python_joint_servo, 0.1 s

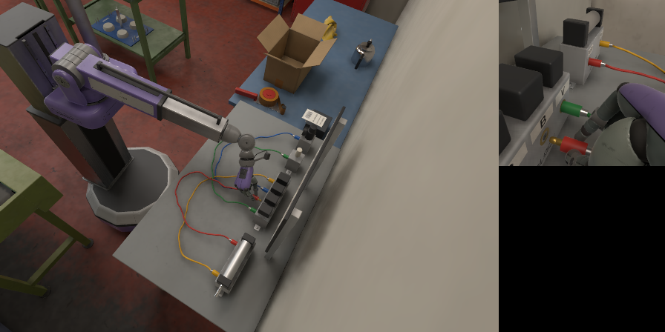R joints -5 80 222 -48 -66 128, 846 -63 57, 53 -7 -84, -12 -99 1, 0, tips 16 38 121, 16 64 122, 7 32 70, -8 28 64, -17 31 57. Torso joints 701. Base. Camera 927 -569 1126, -13 50 -86, 91 40 10
arm.servo_j([-0.089, 1.394, 0.222, -0.844, -1.150, 2.239])
arm.gripper.move(0.000)
arm.move_thumb(0.016, 0.038, 0.121)
arm.move_index(0.016, 0.064, 0.122)
arm.move_middle(0.007, 0.032, 0.070)
arm.move_ring(-0.008, 0.028, 0.064)
arm.move_little(-0.017, 0.031, 0.057)
torso.move(0.701)
base.move(0.000, 0.000, 0.000)

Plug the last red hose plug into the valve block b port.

arm.servo_j([-0.087, 1.396, 0.229, -0.843, -1.149, 2.234])
arm.move_thumb(0.018, 0.054, 0.114)
arm.move_index(0.019, 0.046, 0.117)
arm.move_middle(0.007, 0.032, 0.071)
arm.move_ring(-0.009, 0.028, 0.063)
